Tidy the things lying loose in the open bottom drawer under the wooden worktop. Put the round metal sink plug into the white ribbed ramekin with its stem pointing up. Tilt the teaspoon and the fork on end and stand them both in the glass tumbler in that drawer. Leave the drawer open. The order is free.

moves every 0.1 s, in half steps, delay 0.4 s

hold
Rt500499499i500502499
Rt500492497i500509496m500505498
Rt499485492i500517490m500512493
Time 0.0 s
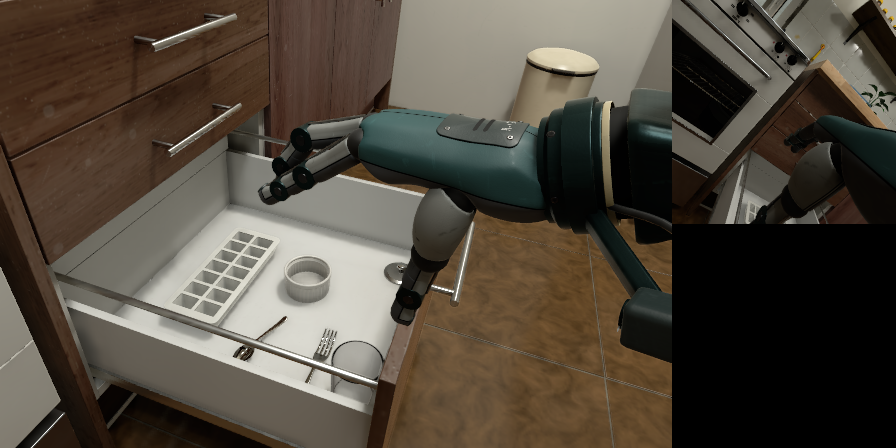C535 R505547314457588521425452546096t515488623i521606624m504606625e526431307

Rt501479487i500522484m500520486
Rt501482486i500518486m500515488
Rt499490491i500511490m500510492
Rt500496495i500505494m500507494
hold
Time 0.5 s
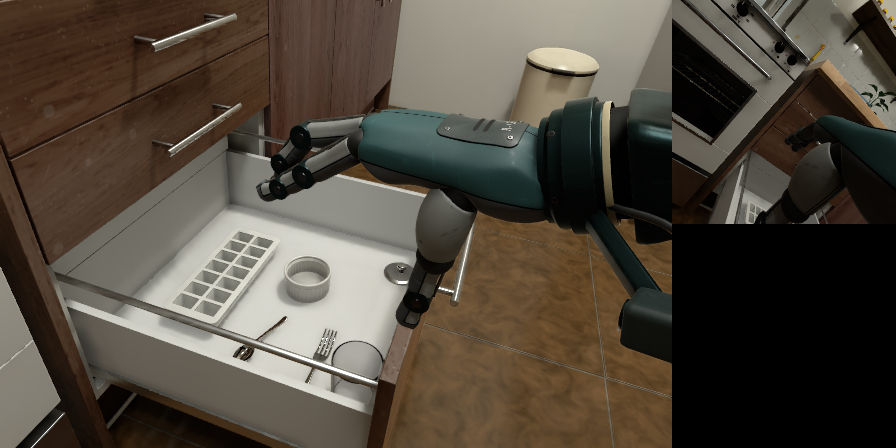C535 R505547314457588521425452546096t515478619i521615620m504614621e526431307

Rt500499498
R499504510497502499500
R495512524494508497500
R492516537491512496500
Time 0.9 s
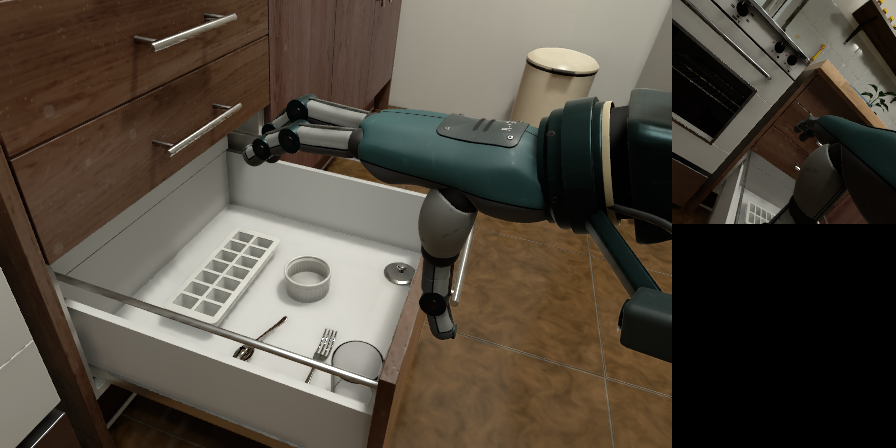C535 R505547314457588521425452546096t515465608i521629608m504627611e526431307

R493518546488514495500
R495520554485518495500
R497522565482520492500
R502522573479524492500
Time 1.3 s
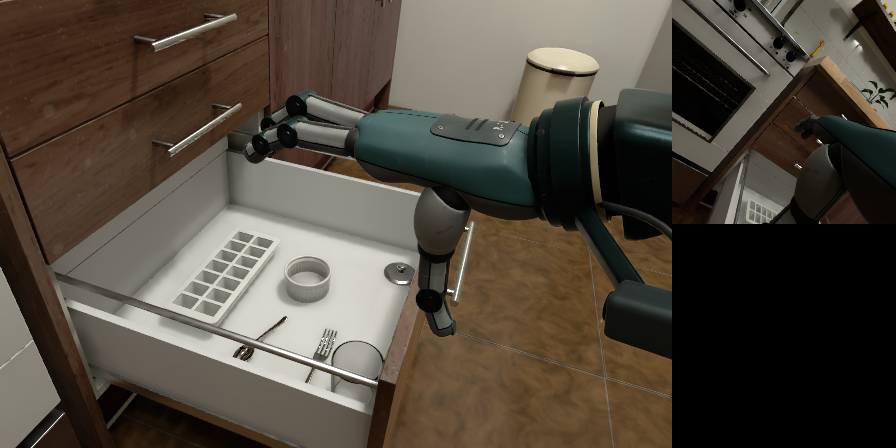C535 R505549316458589521426454549096t515464606i521629607m504630608e527431308

R505520579477526493500
R510516580477528493500
R515512580476528491500
R520506577476528491500
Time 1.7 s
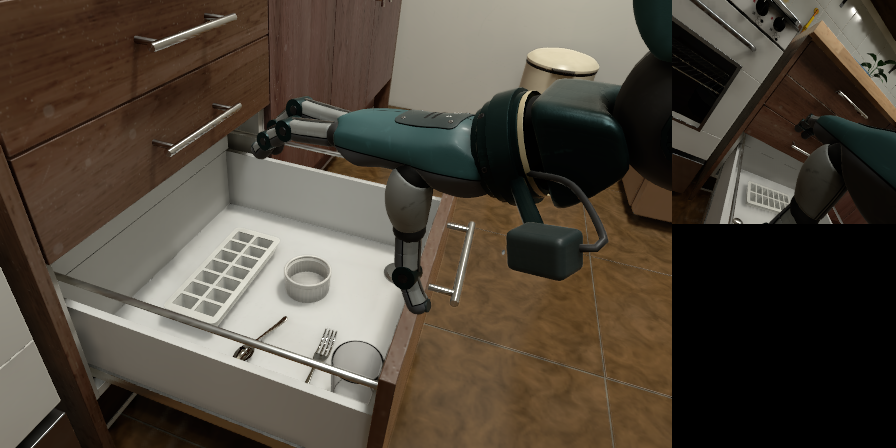C535 R504553327464592516431463563096t515464606i521629607m504630608e532429313

R523504575476528491500
R525502574477528493500
R527500573477528493500
R529500573477528493500
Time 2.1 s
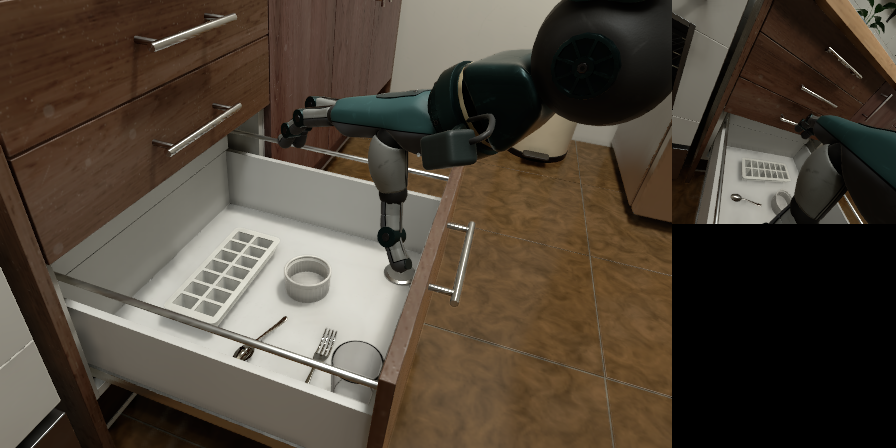C535 R505557343472596505444479580096t515464606i521630607m504630608e539425319

R529498573475528494500
R529498573475528494500
R529500573475528494500
R530502575476528495500
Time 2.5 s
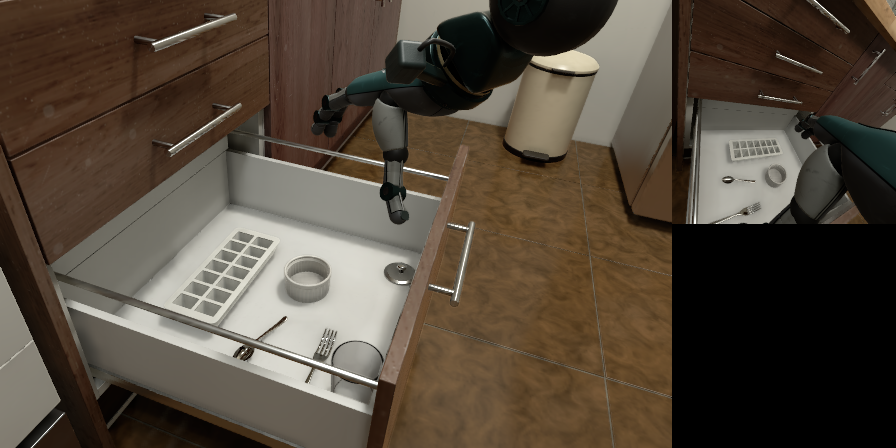C535 R510558357477597493461497592096t515464606i521630607m504630608e547422324

R529504576478528494500
R529504576476528495500
R529504576475528494500
R530504578475528494500
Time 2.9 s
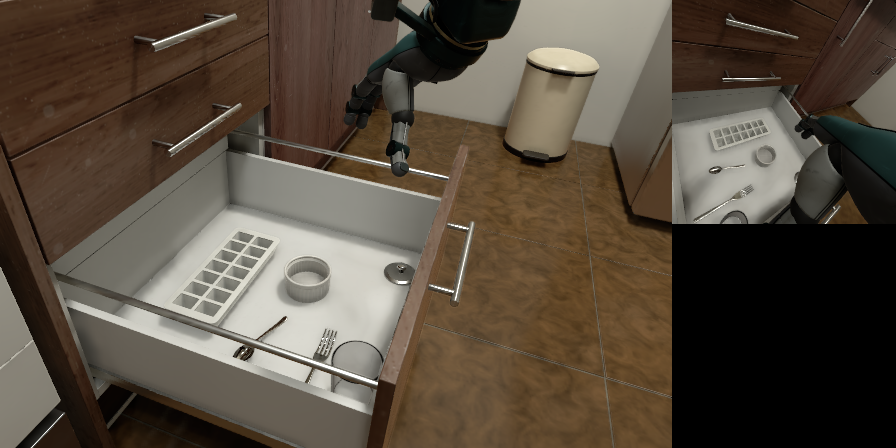C535 R516558372478596480481516597096t515464606i521630607m504630608e553422328

R528506579478528494500
R526508580478528494500
R526506580475528494500
R527506577477528493500
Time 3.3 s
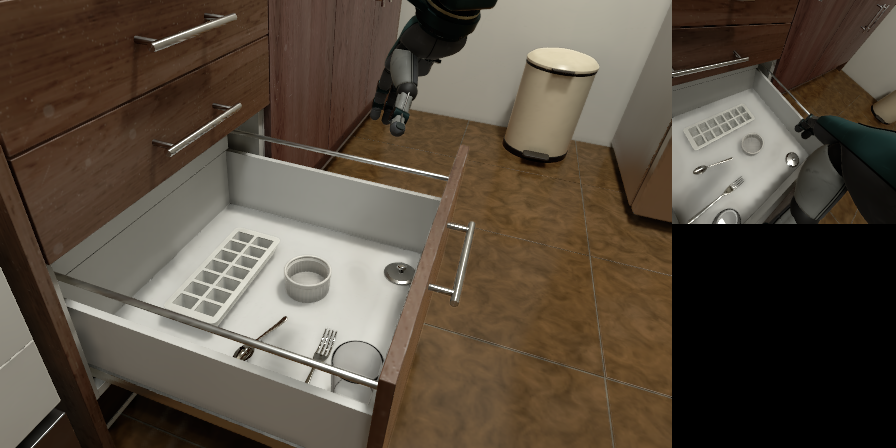C535 R521559387477592468503533594096t515464606i521630607m504630608e558427335

R526506571480526493500
R522504561483522494500
R519502552485518495500
R513500541488514495500
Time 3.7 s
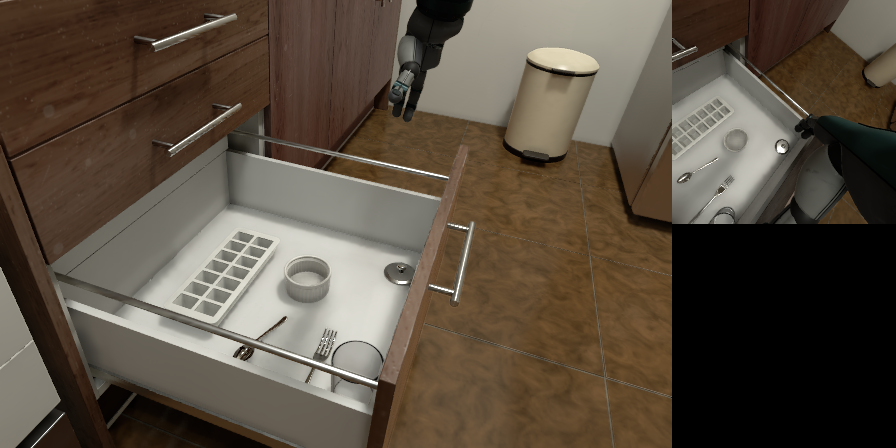C535 R526560403473587458524549584096t515464606i521630607m504630608e561438342

R511500535491512496500
R508502525495510499500
R504502511497504499500
hold
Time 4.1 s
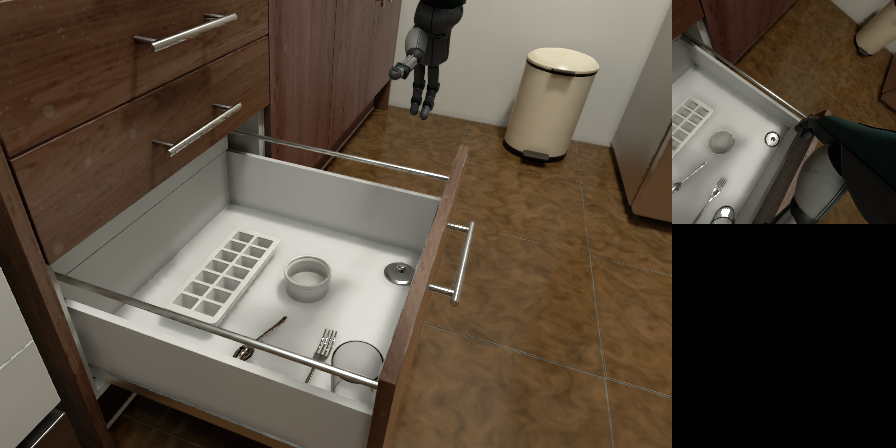C535 R531560416469581450539558571096t515464606i521630607m504630608e565455348

hold
hold
R499502498
R499508498e500506500
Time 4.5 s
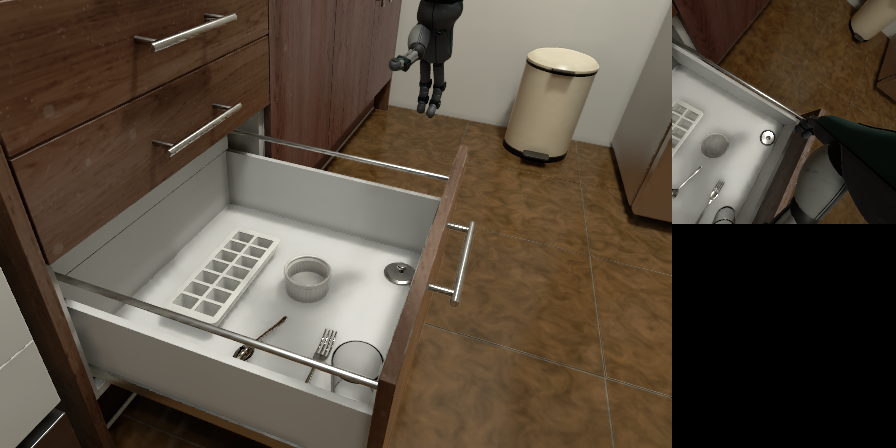C535 R533561421467579448545561565096t515464606i521630607m504630608e566466350

R500516500e500516500
R500526500e500526500
R500534500e500534500
R500542500e500542500
R500550500e500548500
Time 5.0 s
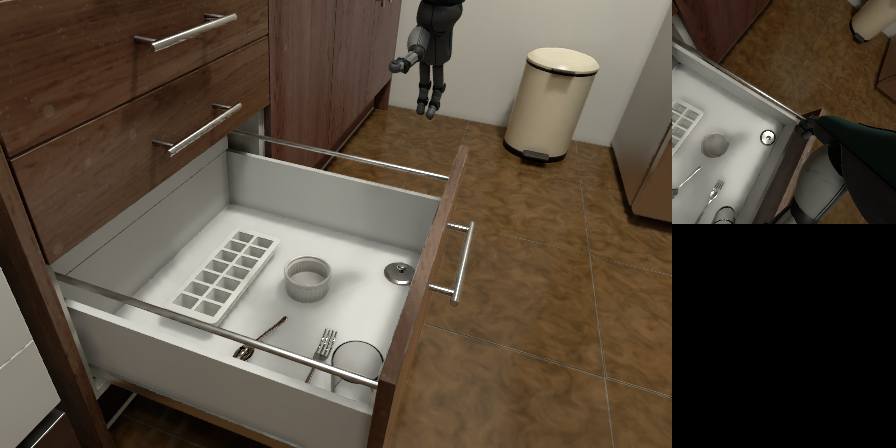C535 R533562421467579448544561566096t515464606i521630607m504630608e566466350

R500550500e500550500
R498548501e500548500
R498542501e500542500
R500534500e499534498
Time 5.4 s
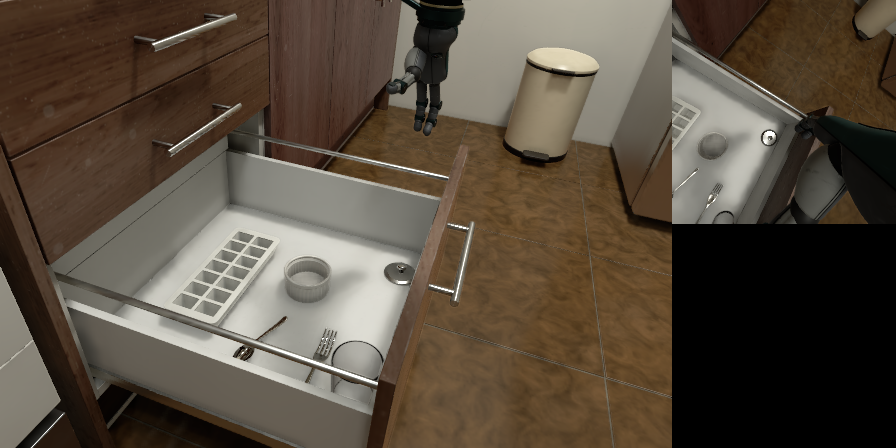C535 R533571421467579448544561566096t515464606i521630607m504630608e566476350

R500530500e502530499
R500528500e502528499
R500530500e502530499
R500530500e502530499
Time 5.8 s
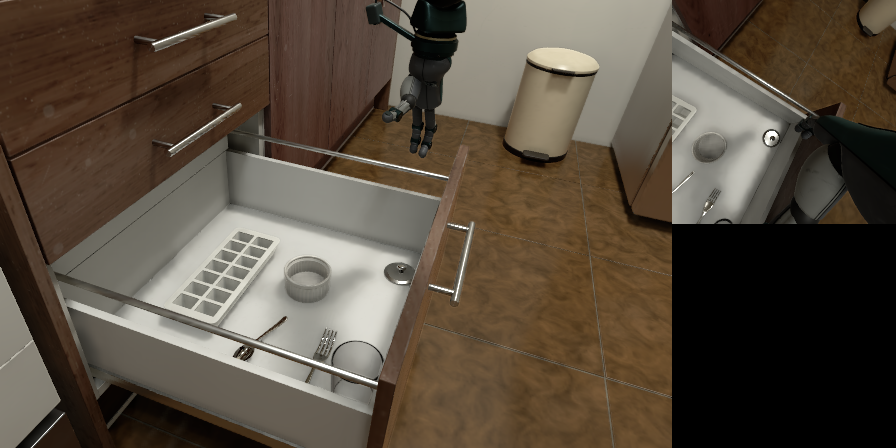C535 R533580421467579448544561566096t515464606i521630607m504630608e566484350

R500530500e502530499
R500530500e502528499
R500526500e502526499
R500524500e502524499
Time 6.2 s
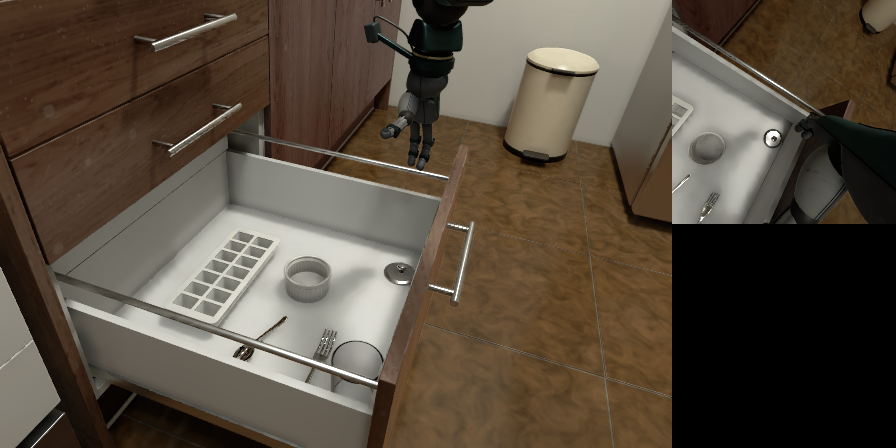C535 R533586421467579448544561566096t515464606i521630607m504630608e566490350

R500522500e501524497
R500528500e501528497
R500530500e501530497
R500532500e501530497
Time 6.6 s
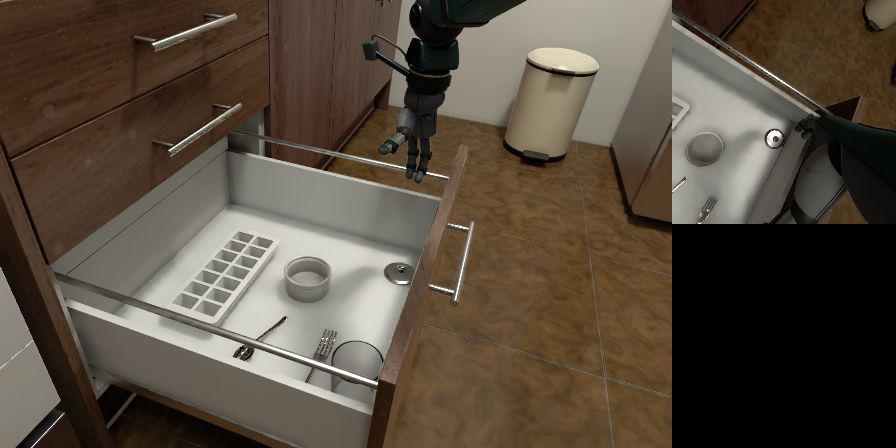C535 R533592421467579448544561566096t515464606i521630607m504630608e566496350

R500530500e501530497
R500530500e501530497
R500530500e501530497
R500534500e500532500
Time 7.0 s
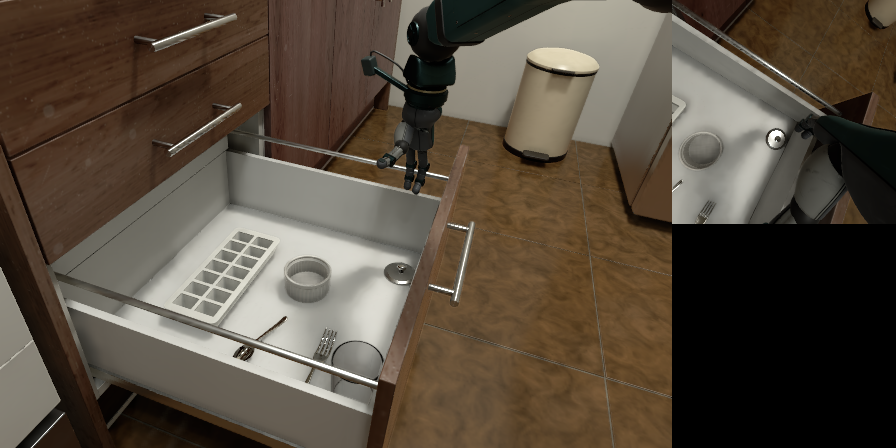C535 R533598421467579448544561566096t515464606i521630607m504630608e566502350

R500534500e501532497
R500530500e501530497
R500528500e501528497
R500530500e500530500
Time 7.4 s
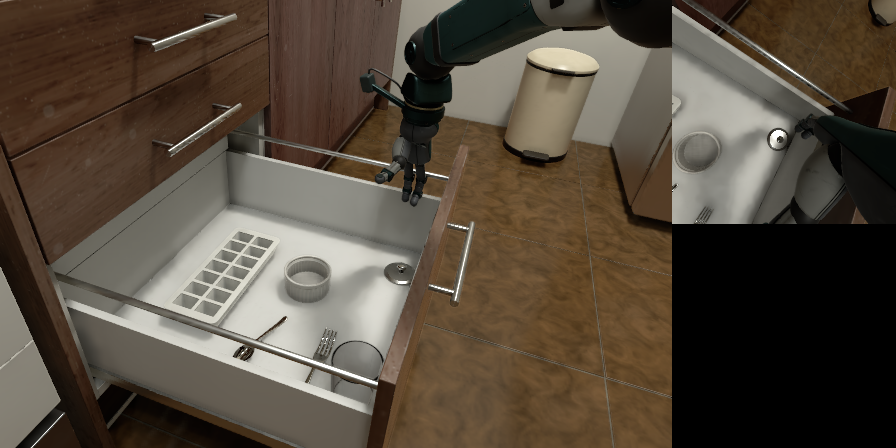C535 R533605421467579448544561566096t515464606i521630607m504630608e566509350

R500530500e501530497
R500530500e500530500
R500528500e501530497
R500534500e500534500
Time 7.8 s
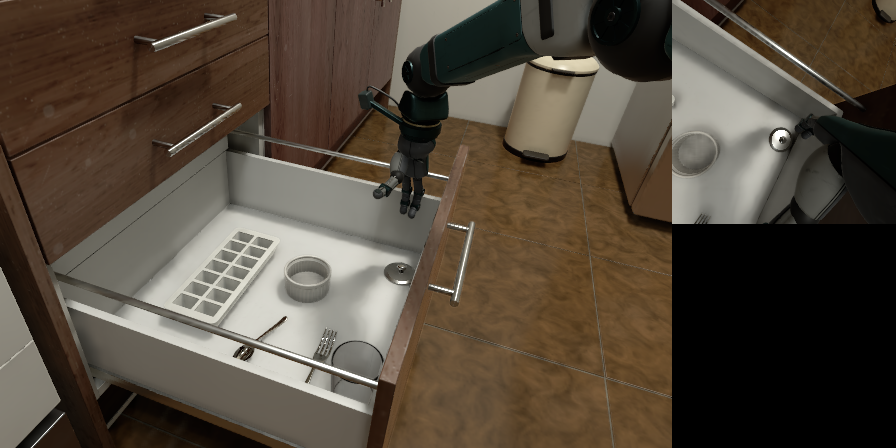C535 R533611421467579448544561566096t515464606i521630607m504630608e566515350

R500536500e501536497
R500538500e500536500
R500532500e501534497
R500534500e500534500
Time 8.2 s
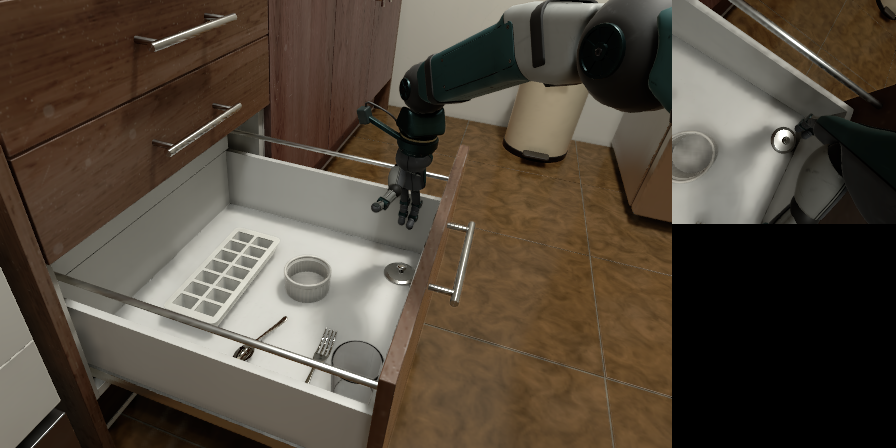C535 R533618421467579448544561566096t515464606i521630607m504630608e566522350

R500534500e501534497
R500528500e501528497
R500518500e502520499
R500508500
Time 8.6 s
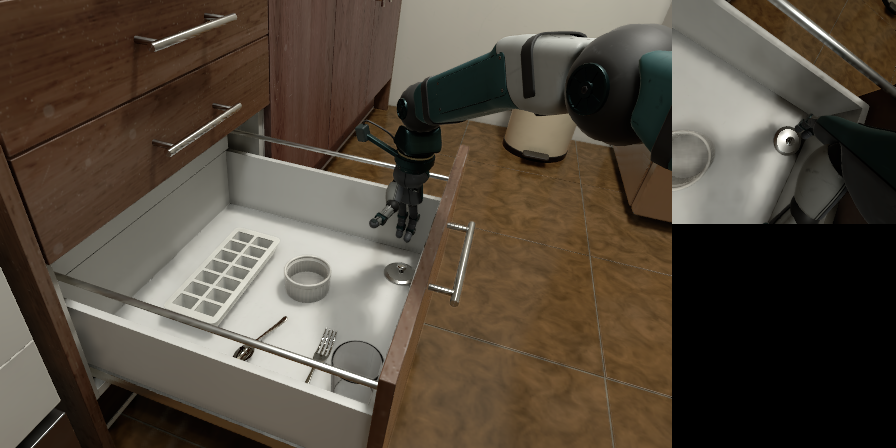C535 R533625421467579448544561566096t515464606i521630607m504630608e566529350

R500504500
hold
hold
hold
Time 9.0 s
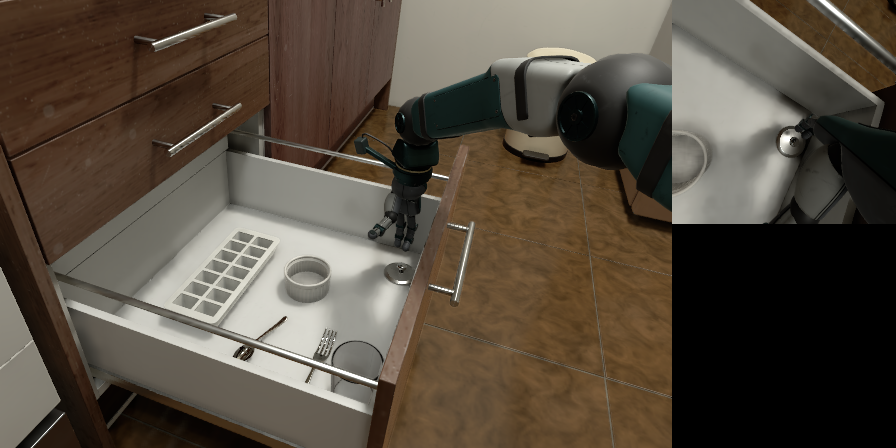C535 R533630421467579448544561566096t515464606i521630607m504630608e566535350

R500502500
R504508500500504500500
R509514499497506499500
R510522501497506499500
R510526501497506499500
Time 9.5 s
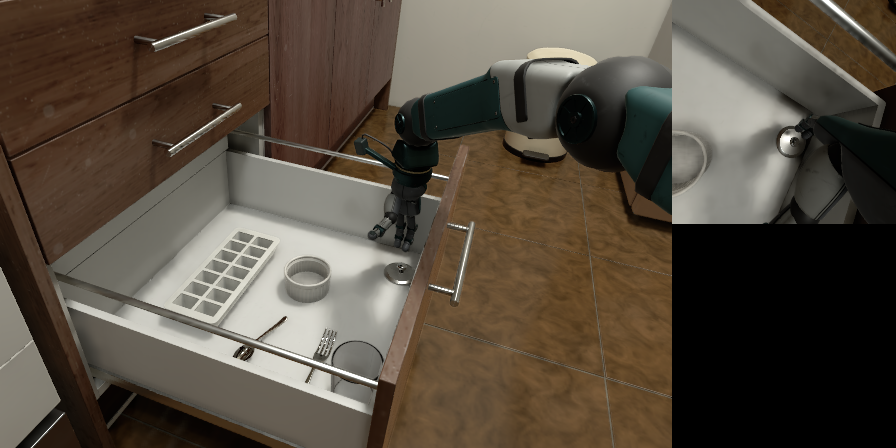C535 R533631421467579448544561566096t515464606i521630607m504630608e566536350

R507528500
R504528502
R503524501
R502518499
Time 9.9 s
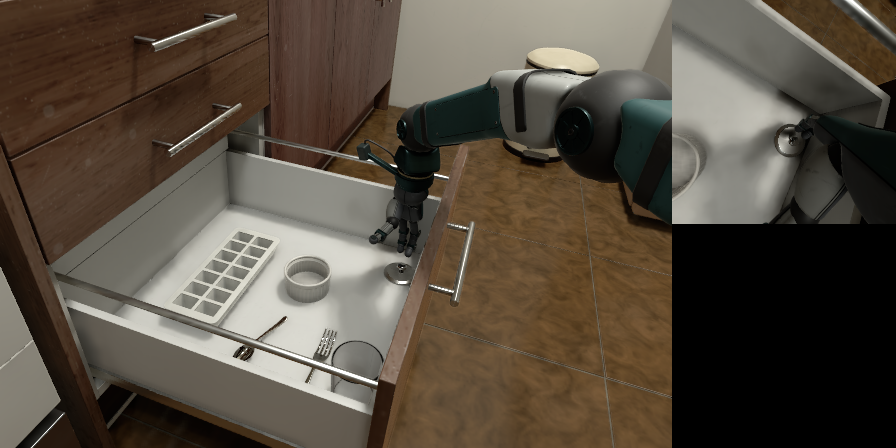C535 R534634421466579449547562563096t515464606i521630607m504630608e566539350

R500508500
hold
hold
R497500499t500504504i500494505m500494505
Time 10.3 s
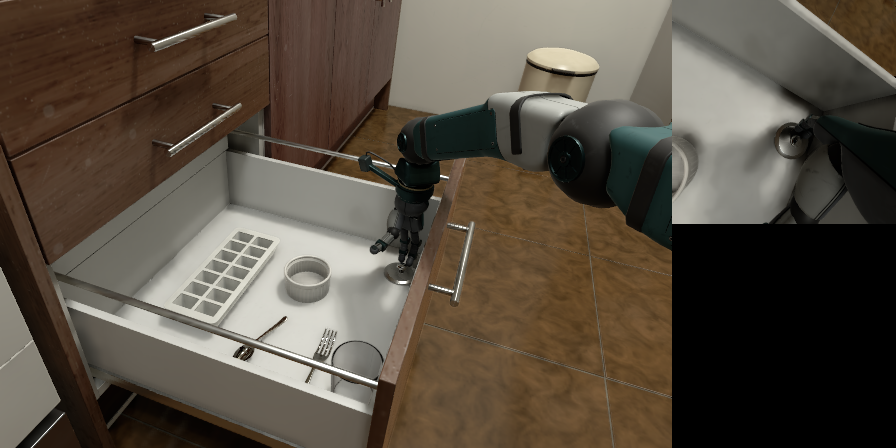C535 R535639421465578448548562562096t515464606i521630607m504630608e567545350

R494500497t500512510i500488510m500488510
R488500495500498500500m500488510
R482500492t500510507i500489508m500503497
R475502489500496500500t500506504i500489507
R468500489503494501500t500504503i500489507m500508493
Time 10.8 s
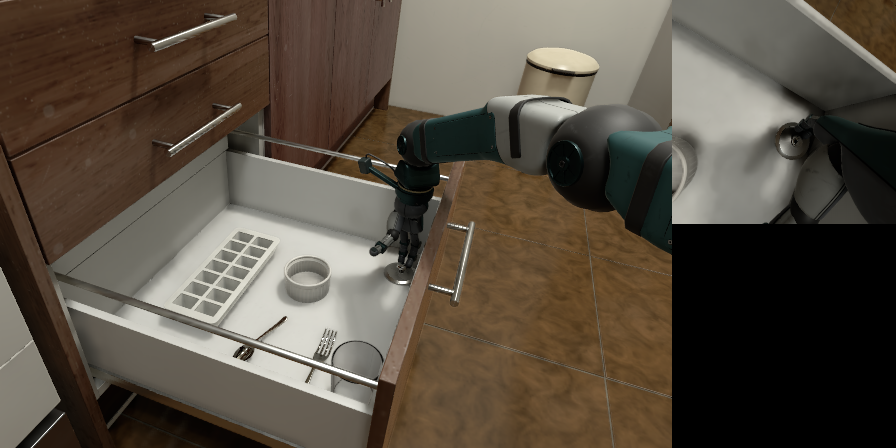C535 R535640421465578449548562562096t515464606i521629607m504629609e567546350

R462502490503492501500t500504502i500490506
R460500491504492502500t500504502i500489504
R460502491504492502500t500505503i500488503
R463500492504494502500t500506504i500490501
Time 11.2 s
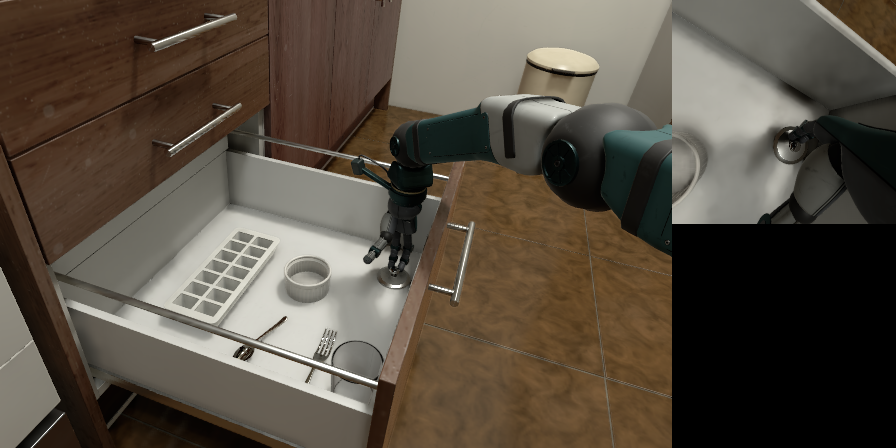C535 R530640420466579448546562563096t515477617i521613620m504627611e564545349

R469502495503496501500t500506503i500487500
R477498497503496501500t500508503i500489500
R488488500503496501500t500513502i500488500
R497474502503496501500t500510502i500488500
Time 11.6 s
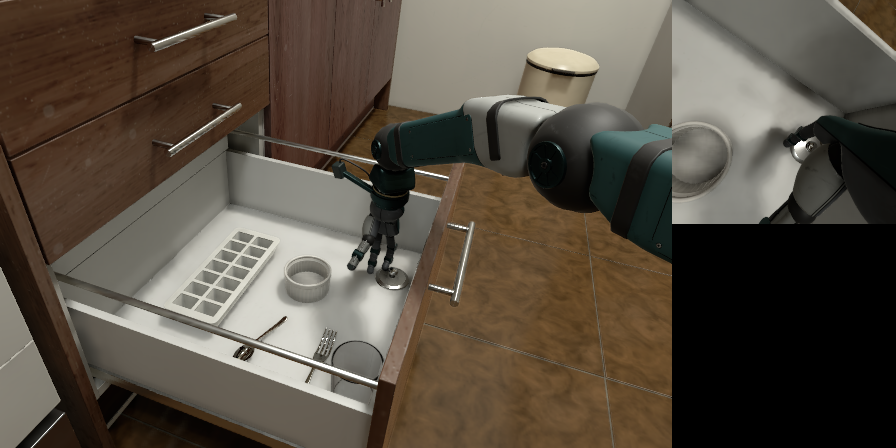C535 R523640418468580448542561567096t515482619i521601625m504629609e561546348

R501472502504492502500i500488500
R502478503505486501500t500499500i500488500
R501486506508478502500i500490500
R502492508511474503500t500499500i500495500
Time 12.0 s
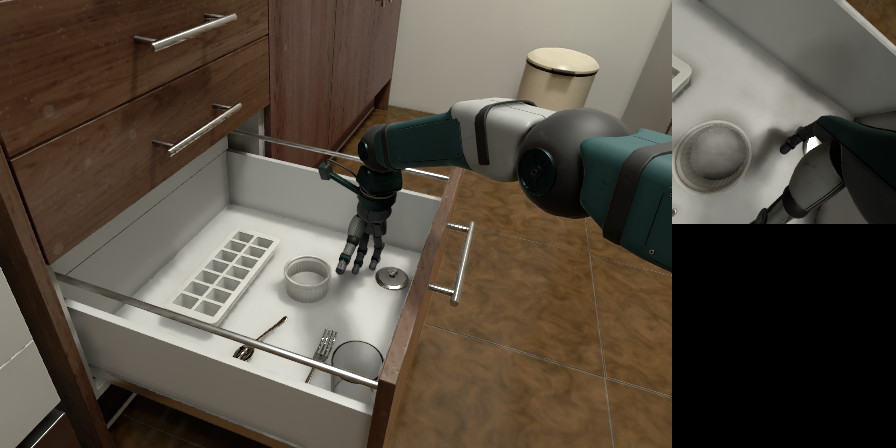C535 R518639417469580449540560570096t515491624i521587625m504629609e559546347

R502498508514468504500t500495499i500495499m500494504
R502504508515466502500t501509503i500490498m500490507
R502506508514464501500t500511500i500499500m500490508
R502504508514464501500m500489509
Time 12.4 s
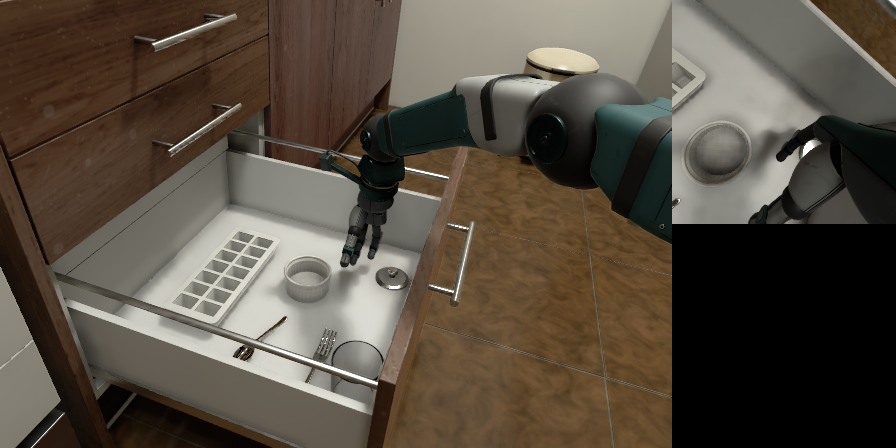C535 R519635418474582449532557576090t515496624i521572625m504629609e559538347

R501504509516464500500t500505498m500490508
R501504509518464499500t500505498m500488507
R502504508517464497500t500509499m500487504
R501502506517464497500t500512500m500487502
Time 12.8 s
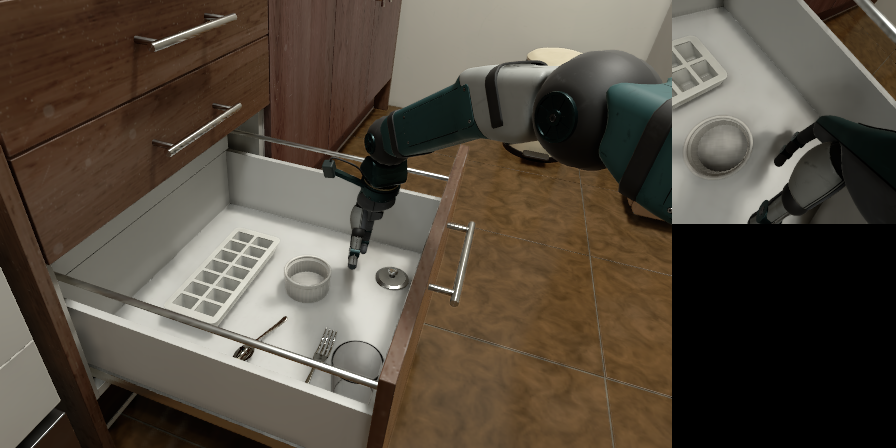C535 R519636420484587453511549586077t515500626i521564624m504621616e559534347

R501504506517466497500t500512500m500489501
R501506506519466496500t500510500m500487500
R503506505518466494500t500508500m500487500
R503504505518466494500t500501500m500488500
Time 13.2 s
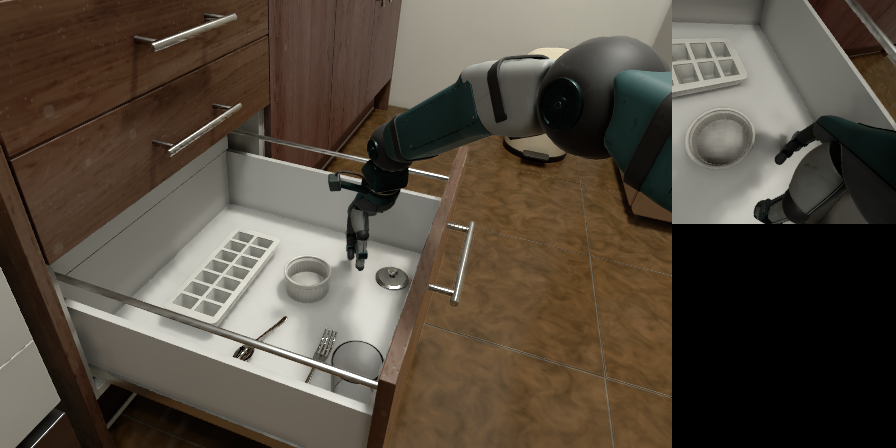C535 R520637422497592461487538591064t515509624i521569625m504607624e559531347

R501506506518468494500t500501500m500488500
R500506504516472495500t500502500m500488500
R502504503513478495500t500502500m500488500
R501502502510484497500t500502500m500488500
